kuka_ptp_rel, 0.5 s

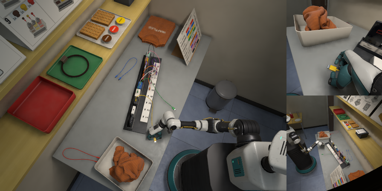R joints 4 20 105 46 -70 4, 461 -217 -3, -7 45 -89, 99 16 1, 15, tips 17 26 106, 18 68 108, 6 43 74, -10 40 66, -22 39 59. Torso joints 366. Base. Camera 560 107 1352, 0 -45 -89, -100 -3 2

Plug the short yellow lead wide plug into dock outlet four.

PTP_REL {A1 0.02, A2 0.08, A3 0.15, A4 0.03, A5 -0.10, A6 0.14}
GRIP(7.0)
SET_thumb({thumb_x 0.5, thumb_y 5.6, thumb_z 0.3})
SET_index({index_x 0.8, index_y -7.1, index_z -0.1})
